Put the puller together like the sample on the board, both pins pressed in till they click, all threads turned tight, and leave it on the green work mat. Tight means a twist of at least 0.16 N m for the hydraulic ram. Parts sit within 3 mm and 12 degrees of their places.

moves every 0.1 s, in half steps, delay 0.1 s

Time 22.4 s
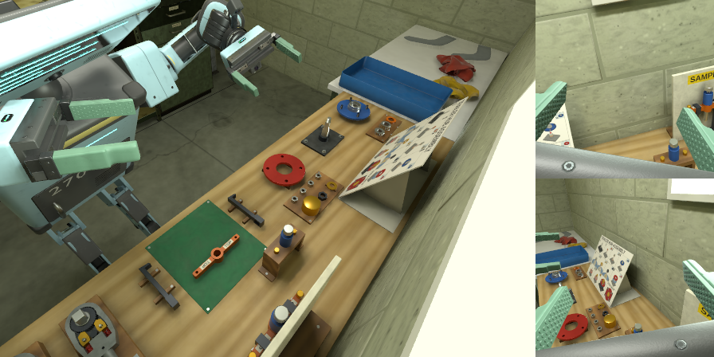C549 R468558321593507537537482409110e404618261 L515574387563508423426537443110e465591502

hold
R498492501e495490498 L498492501e482470504
R496476502499500498500e486470493 L498476501499500498500e450410507
R495460502e482454493 L496458502e428366501
R496458500e481450496 L496456500e429360492
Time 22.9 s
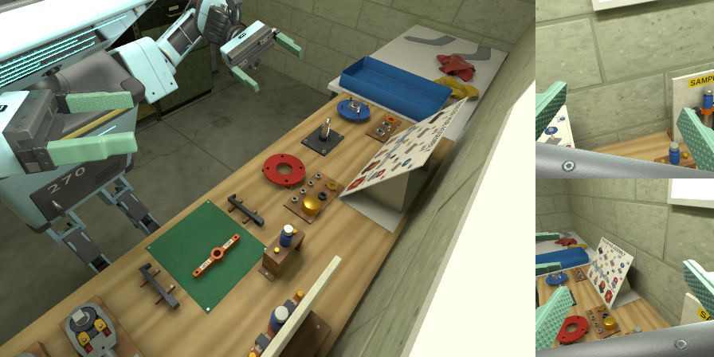C549 R467552321593506537537481409110e402612260 L514568387563506423427537443110e456574502

R502470499e481462497 L499470498e444380483
R507488497501500502500e486480498 L505492496501500502500e460410479
R507502497 L505504498502500504500e475450483
L502504499e488484492
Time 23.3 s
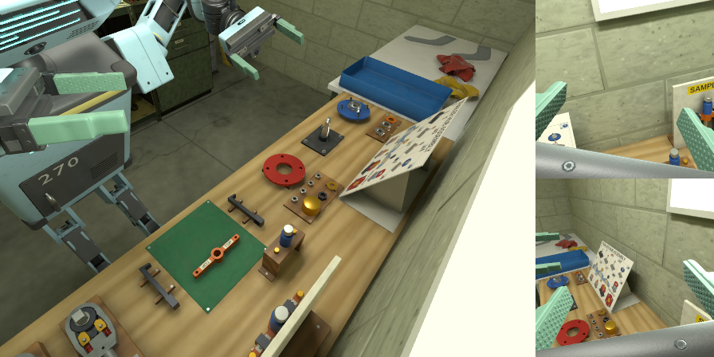C549 R468549320593507537537482409110e399607260 L515565387563508423426537443110e447554499

Le496498500
hold
hold
B500501499
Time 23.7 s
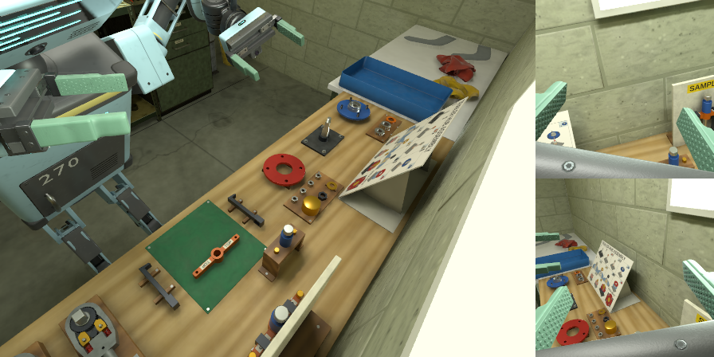C549 R468549321593507537537482409110e399607260 L515565387563508423426536443110e446554498

B499504497
B499507493
B498511489
B497515486
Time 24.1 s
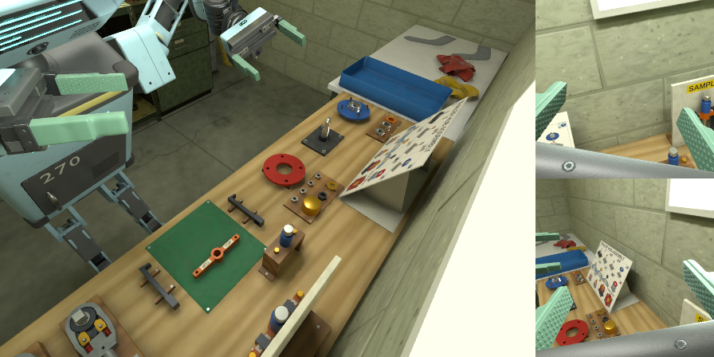C549 R467549321593507535535482408110e397607262 L516565387562508422425536445110e450554500

B497519483
R501500502 B497522480
B496525477
B496527474
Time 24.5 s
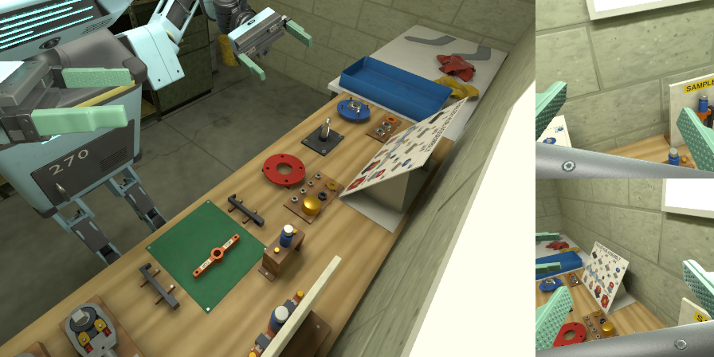C549 R467549324595507529530482406110e394607270 L519565387557508418422536449110e460554504

B495530472
L500500500 B495532470
B495534469
B495535467
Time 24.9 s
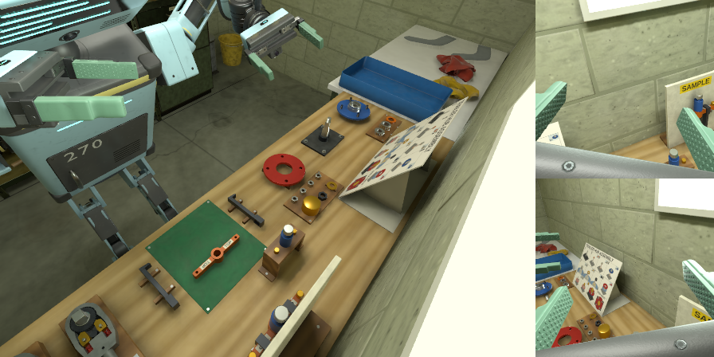C549 R467549329598507520521482404110e389607281 L524565386549508413418536456110e476554508

B495537466
B494538465
B494538464
B495538464
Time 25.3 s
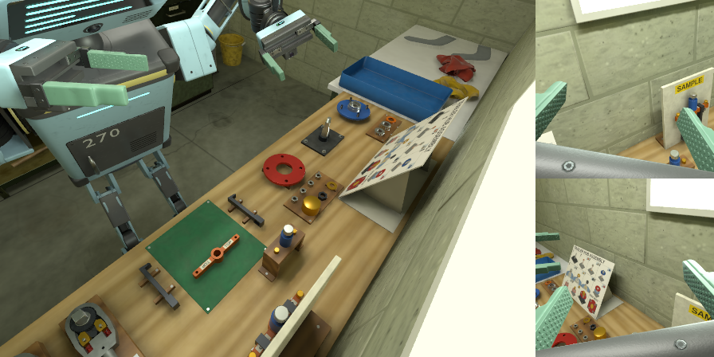C549 R467549335599507510511482402110e384607295 L531565385540508409413536466110e496554511

B495538465
B494537466
B494536467
B495535468
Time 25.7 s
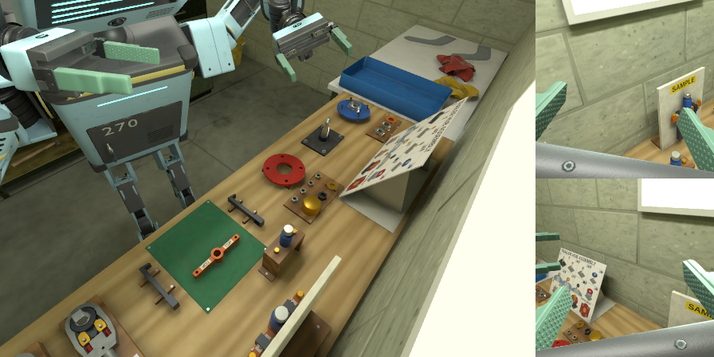C549 R468549340600507499500482402110e381607310 L537565384530508405410536475110e515554513

B495533469
B496530471
B496528473
B496526476
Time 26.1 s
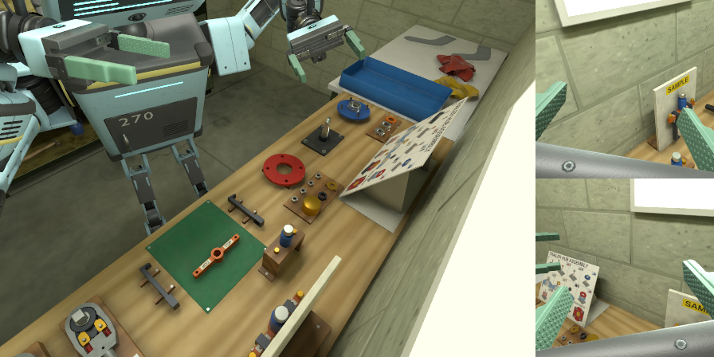C549 R469549344599507490491482402110e380607322 L542565381521508403408536483110e532554512

B496523479
B497520482
B497516485
B498513488
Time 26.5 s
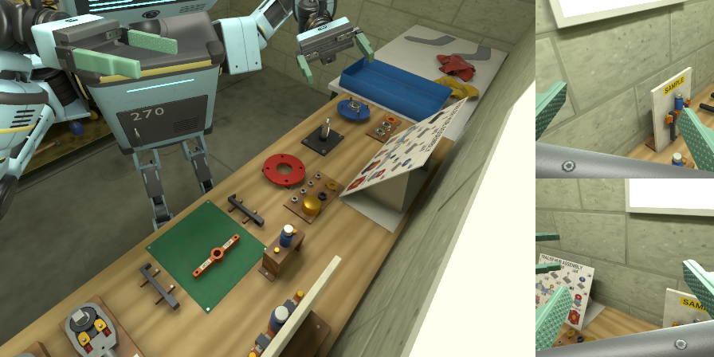C549 R470549347598507484486482403110e380607330 L545565380515508401407536489110e543554511

B498509491
B499505494
hold
hold
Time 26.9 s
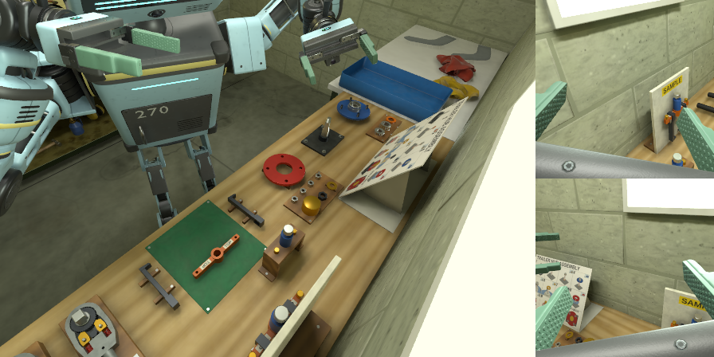C549 R470549348598507482484482403110e380607332 L545565379513508401407536490110e546554510

hold
hold
hold
hold
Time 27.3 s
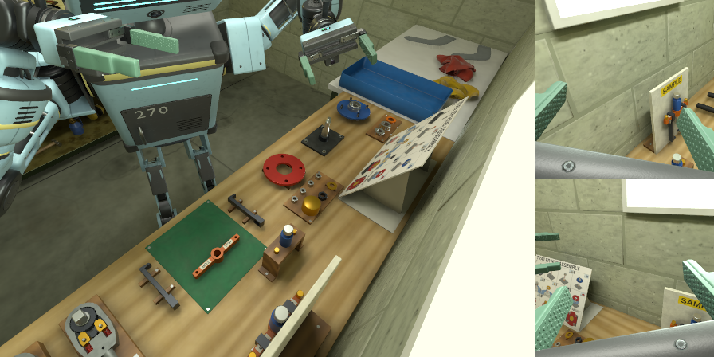C549 R470549348598507482484482403110e380607332 L545565379513508401407536490110e546554510

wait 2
L500498500
L501496503496504502500
L501490503493506503500
L501486503491510506500e512522508
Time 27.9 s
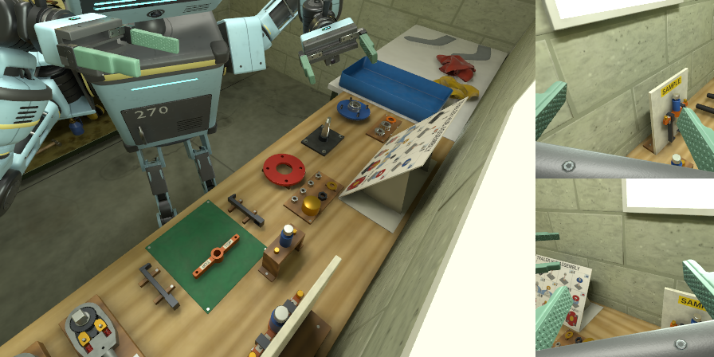C549 R470549348598507482484482403110e380607332 L545564379511506401407535492110e547557511

L498484506490514508500e513528509
L497484508489516509500e519540511
L496486509487520508500e526550508
L494488508487524508500e530558506
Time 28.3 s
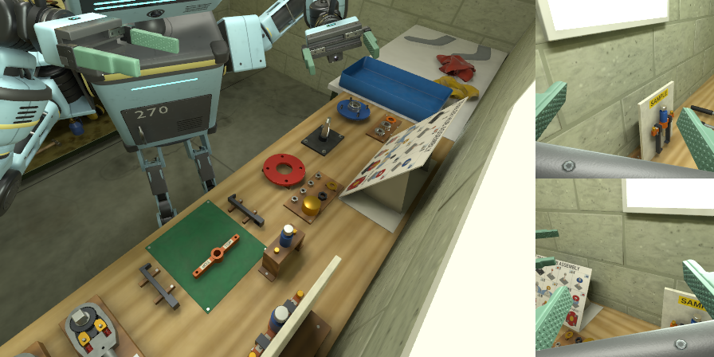C549 R470549348598507482484482403110e380607332 L544561381500499400404529499110e551565513

L492492509489526509500
L486500507492528509500
L479508505493532507500e535572488
L474520502497536505500e539580475
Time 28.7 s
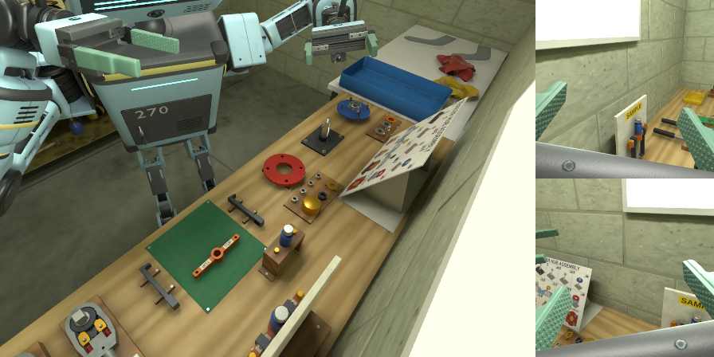C549 R470549348598507482484482403110e380607332 L542559383480490403404524517110e558579512

L469530496503536502500e538576465
L462542491507538500500e537572453
L455552484512538496500e535568442
L451564476518538491500e534564429
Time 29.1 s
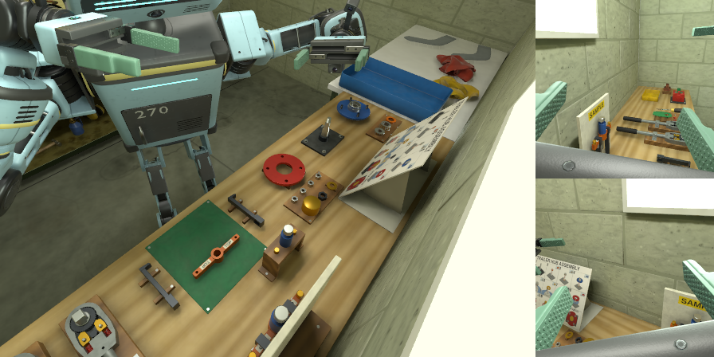C549 R470548348598507482484482403110e380607332 L534567381453492412413521545110e567595501

L449574472525536485500e531554419
L445580467528532480500e524540415
L444586462532528474500e520532403
L449588461536524469500e514518398
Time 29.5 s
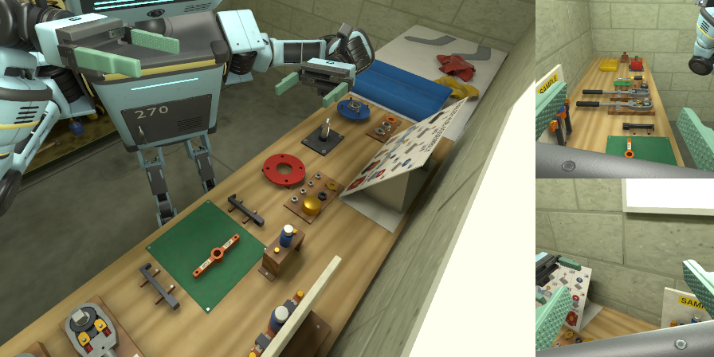C549 R470549348598507482484482403110e380607332 L522584375432515428431520570110e572605482

L456586458536518464500
L466582458537510460500
L476580457536504454500
L485568458533498452500
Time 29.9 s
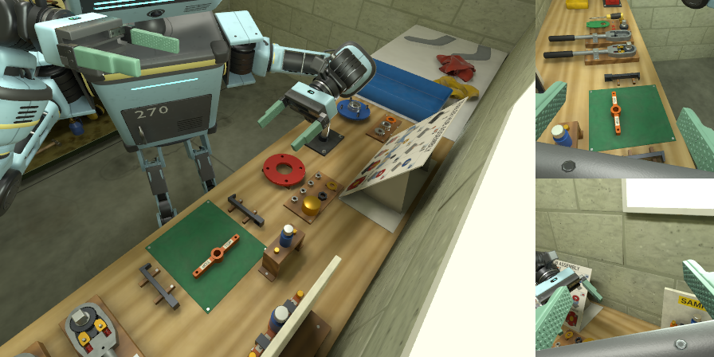C549 R470549348598507482484482403110e380607332 L513603366434552446445516582110e572605459

L496556459529492450500
L507542461525486449500
L513528463519482450500
L518516466514480451500
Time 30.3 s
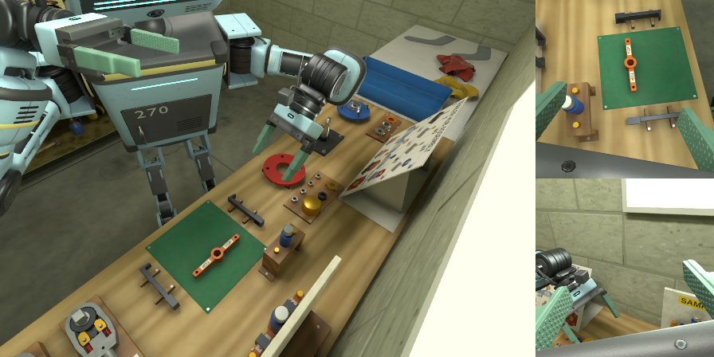C549 R470549348598507482484482403110e380607332 L513614357463582457446519582110e568597440

L521506469509480455500
L521496473505480460500
L520490477503480463500
L518486481500482468500
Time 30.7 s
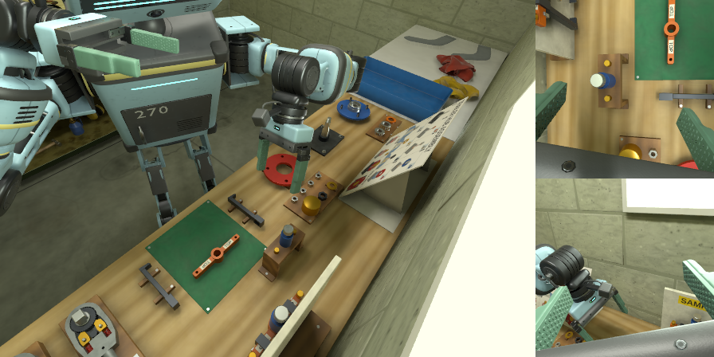C549 R470549348598507482484482403110e380607332 L517615350499591460442532575110e562589429

L513486485500486476500
L510486490498490482500
L507490493499492487500
hold
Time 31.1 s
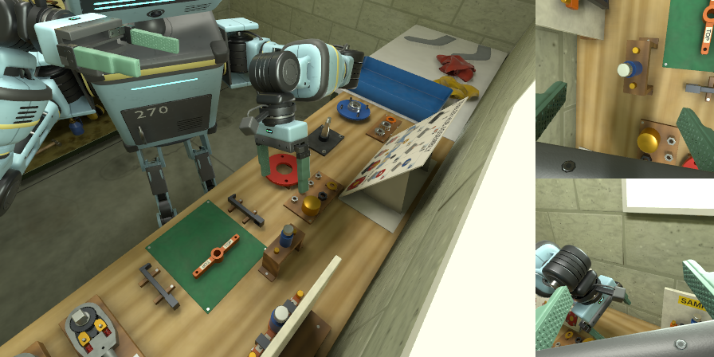C549 R470549348598507482484482403110e380607332 L520612347519590460442543569110e558584424

L501500498
L502500501498500499500
L500500500
hold
